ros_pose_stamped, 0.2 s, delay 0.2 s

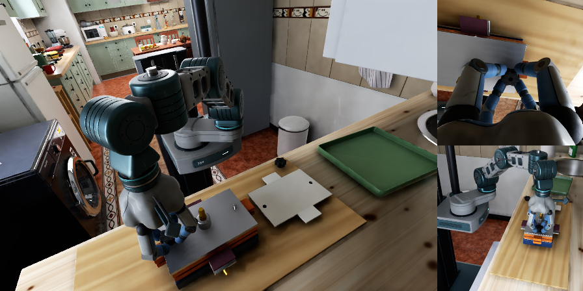R 517 -207 103, 0 0 -100, -58 -81 0, 27, tips 0 -22 156, 25 0 157, 0 24 157, -24 0 157. Base. Camera 798 -184 484, -76 31 -58, 45 89 -11
pose: {position: {x: 0.5171, y: -0.2071, z: 0.1026}, orientation: {x: 0.952, y: -0.307, z: 0.000, w: 0.001}}
gripper: {position: 0.0268}
thumb: {thumb_x: 0.0000, thumb_y: -0.0217, thumb_z: 0.1564}
index: {index_x: 0.0247, index_y: 0.0000, index_z: 0.1567}
middle: {middle_x: 0.0000, middle_y: 0.0241, middle_z: 0.1565}
ring: {ring_x: -0.0237, ring_y: 0.0000, ring_z: 0.1571}
base: {forward: 0.0000, left: 0.0000, turn_left: 0.000}

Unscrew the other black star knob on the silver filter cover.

pose: {position: {x: 0.5169, y: -0.2084, z: 0.1036}, orientation: {x: 0.989, y: 0.146, z: 0.000, w: 0.002}}
gripper: {position: 0.0119}
thumb: {thumb_x: 0.0000, thumb_y: 0.0009, thumb_z: 0.1438}
index: {index_x: -0.0098, index_y: 0.0000, index_z: 0.1356}
middle: {middle_x: 0.0000, middle_y: -0.0094, middle_z: 0.1355}
ring: {ring_x: 0.0119, ring_y: 0.0000, ring_z: 0.1348}
